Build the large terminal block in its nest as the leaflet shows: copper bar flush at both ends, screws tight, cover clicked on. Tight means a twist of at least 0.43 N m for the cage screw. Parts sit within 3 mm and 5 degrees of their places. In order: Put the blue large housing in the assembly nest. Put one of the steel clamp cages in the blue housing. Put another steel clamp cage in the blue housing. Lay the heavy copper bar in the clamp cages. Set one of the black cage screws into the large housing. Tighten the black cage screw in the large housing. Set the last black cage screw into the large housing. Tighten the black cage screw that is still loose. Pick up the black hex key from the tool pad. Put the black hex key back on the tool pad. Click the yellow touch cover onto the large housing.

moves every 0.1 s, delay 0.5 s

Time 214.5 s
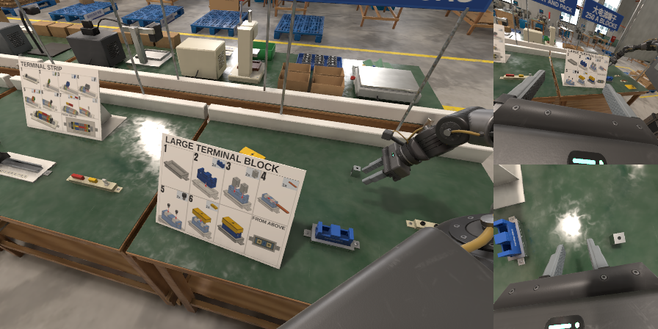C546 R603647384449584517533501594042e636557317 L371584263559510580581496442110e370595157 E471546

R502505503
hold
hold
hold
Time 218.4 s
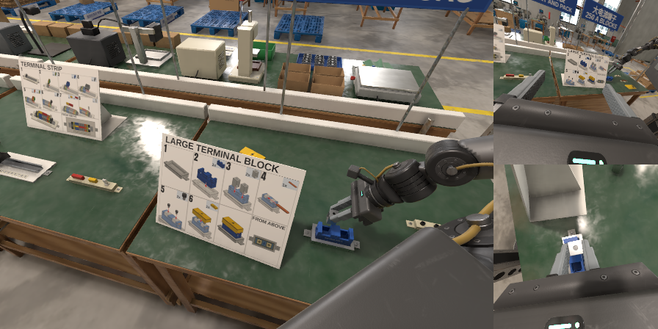C546 R562645338449585515526499597024e641547308 L371584263559510580581496442110e370595158 E471546

hold
hold
R500501500
R500503500
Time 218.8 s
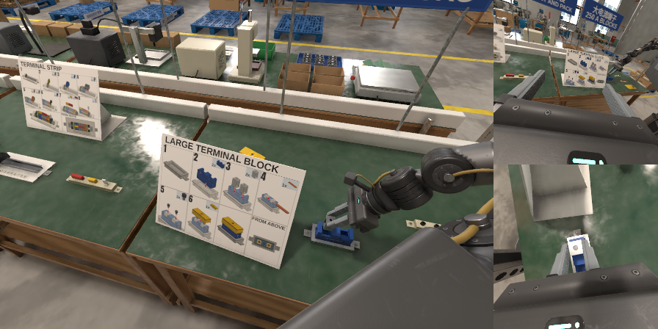C546 R561647337448585513525500597024e641548308 L371584263559510580581496442110e370595157 E471546

R500505500
R500505500
R500505500
R500505500
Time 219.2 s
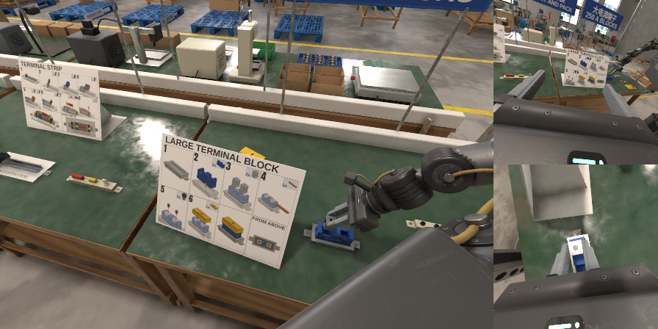C546 R561647337448585513525500597024e641548308 L371584263559510580581496442110e370595157 E471546

R500505500
R500505500
R500505500
R500505500
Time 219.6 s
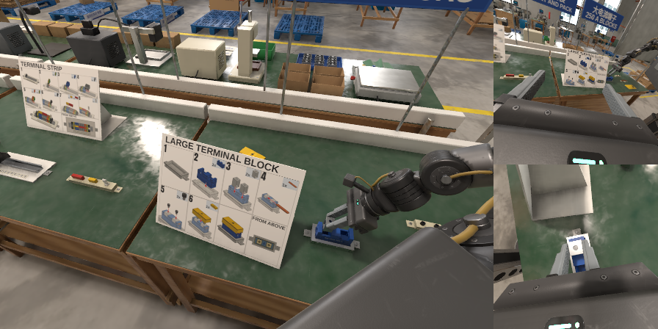C546 R561649337448585513525500597024e641549309 L371584263559510580581496442110e370595157 E471546

R500505500
R500505500
R500505500
R500505500
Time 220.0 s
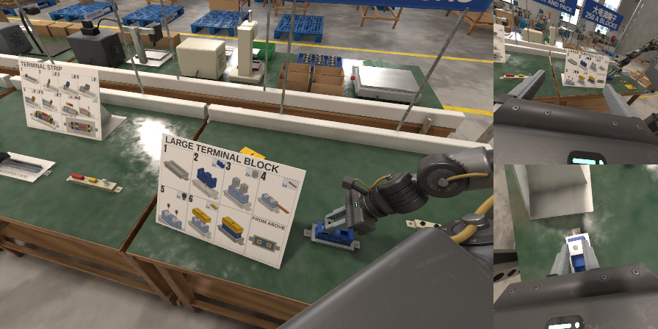C546 R561652337448585513525500597024e640551310 L371584263559510580581496442110e370595157 E471546

R500505500
R500505500
R500504500
R500505500
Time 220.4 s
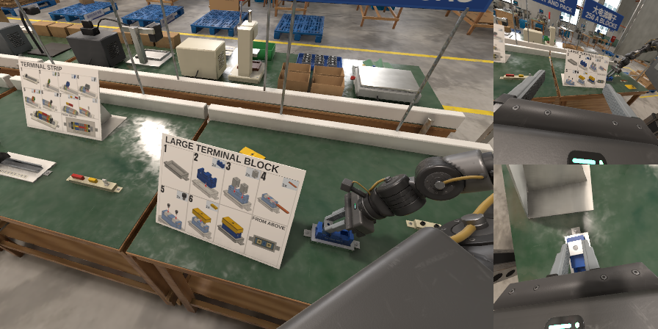C546 R561654337449585513525500597024e640552311 L371584263559510580581496442110e370595157 E471546

R500505499
R500505499
R500505500
hold
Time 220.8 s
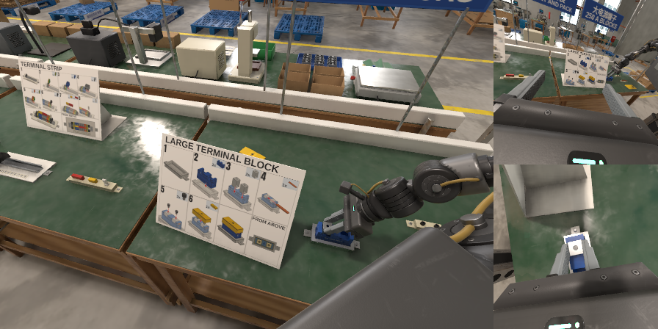C546 R561656337448585513525500597024e639553311 L371584263559510580581496442110e370595157 E471546

R500500500
hold
hold
hold
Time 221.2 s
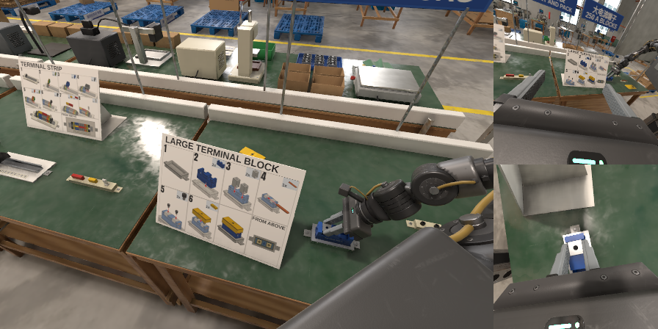C546 R561659337448585513525500597024e639555312 L371584263559510580581496442110e370595157 E471546

hold
hold
R500500500500500500510
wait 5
R502488501
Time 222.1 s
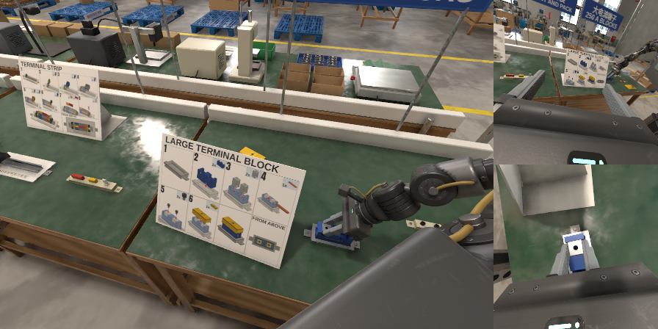C546 R561659337448585513525500597025e639555312 L371584263559510580581496442110e370595157 E471546

R503477505499503500507
R500477522496515499500
R494484540493528498500
R489491553492535498500
R488495561491539498500
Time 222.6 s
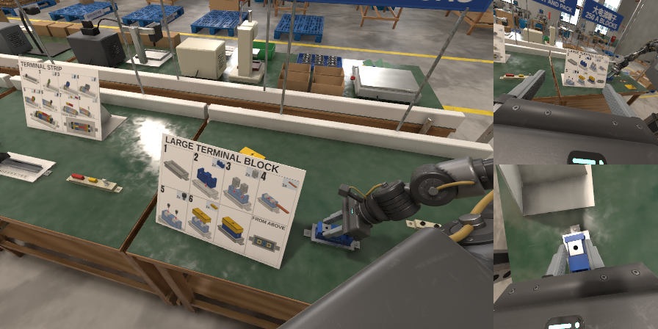C546 R561658337448585513525500597034e639554312 L371584263559510580581496442110e370595157 E471546

R488497562491541498500
R487497561491541498500
R485497560490544498500
R482497557489547497500e443526550
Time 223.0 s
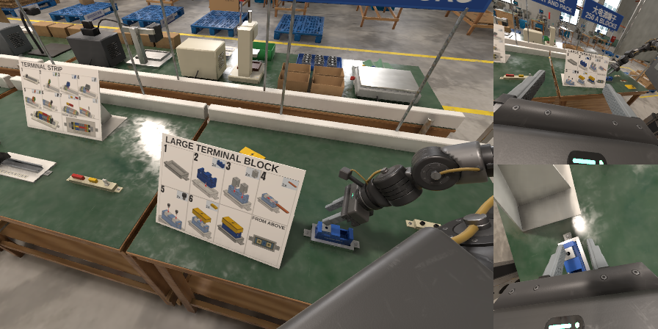C546 R560649349455587521552506586041e638555315 L371584263559510580581496442110e370595158 E471546

R475498549489547497500e432514552
R467498540489548497500e423500551
R456498524489547496500e416486547
R448498508490544496500e412478539
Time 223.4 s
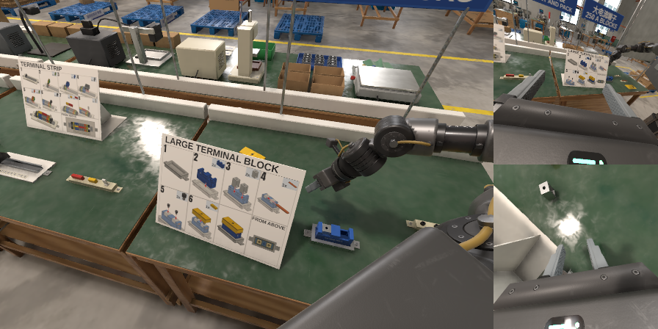C546 R554648375473591531591514539041e624569330 L371584263559510580581496442110e370595158 E471546

R446499497491542496500e415477528
R451501491492537497500e425480517
R467506492495524498500e448489508
R483511496497512499500e471495502
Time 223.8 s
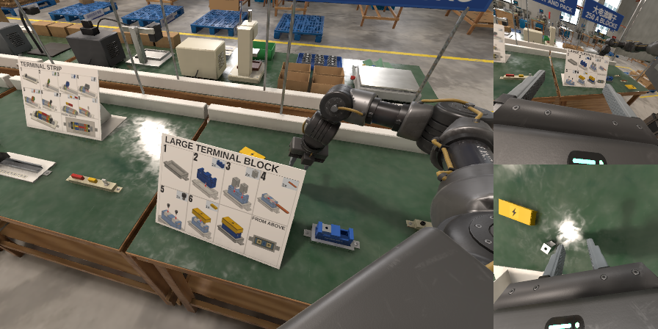C546 R543647394496597525594512468041e593570351 L371584263559510580581496442110e370595157 E471546

R496510498e490499500
hold
hold
hold
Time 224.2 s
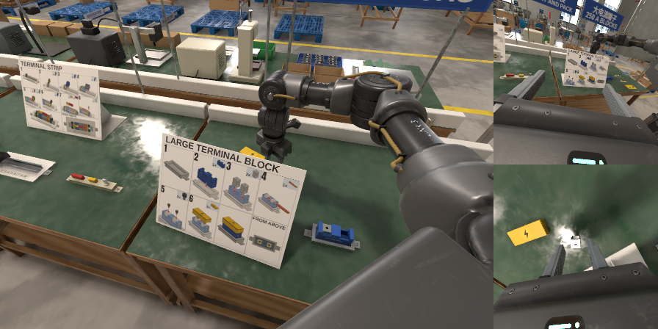C546 R522647394510599510562502422041e563562359 L371584263559510580581496442110e371595157 E471546

R499500500
hold
R501502500
R502509500e499501500
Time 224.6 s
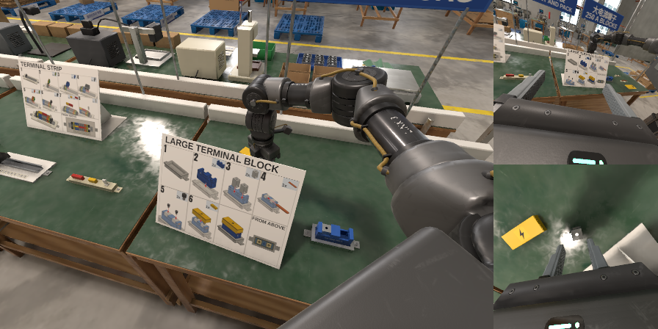C546 R519651393511599508557500418041e560562359 L371584263559510580581496442110e370595157 E471546

R503517500e498502500
R504523501e498508499
R504525501e499513498
R504523501
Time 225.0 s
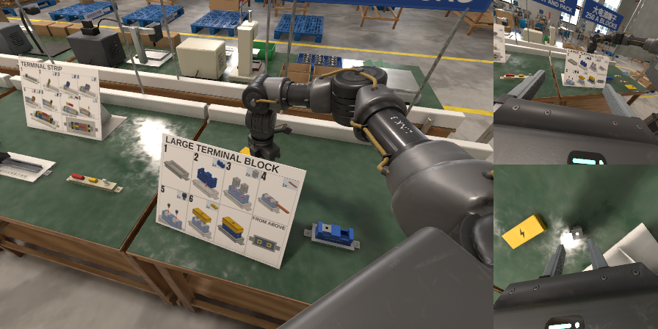C546 R519651393511599508557500418041e560562360 L371584263559510580581496442110e370595157 E471546

R503517500501499500472
R502509500
hold
hold
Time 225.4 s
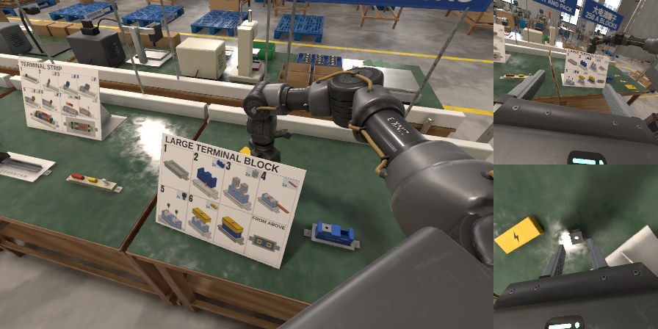C546 R520658393511599508557500418041e559566359 L371584263559510580581496442110e370595158 E471546

hold
hold
hold
hold
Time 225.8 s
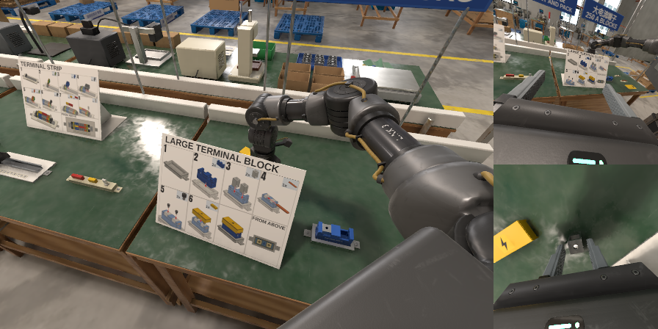C546 R521665393511599508558500419029e558568359 L371584263559510580581496442110e370595157 E471546

R502487499
R506473498500498500500
R517464494500485500500e529467501
R531461488500470500500e545461499
R540460484499462500500
R544462481499459500500
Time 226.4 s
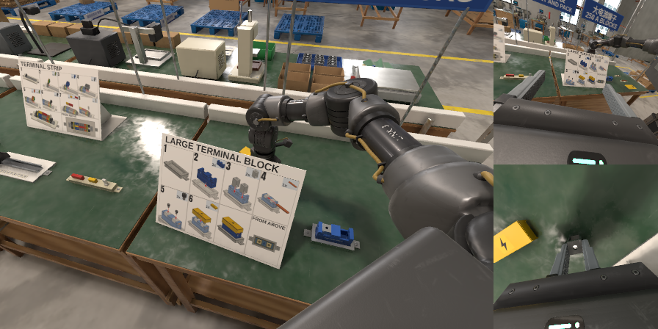C546 R521664393511599508558500419024e560567359 L371584263559510580581496442110e370595157 E471546

R545467476499457500500
R544474470499455500500
R541483462499453500500
R538493455500452500500
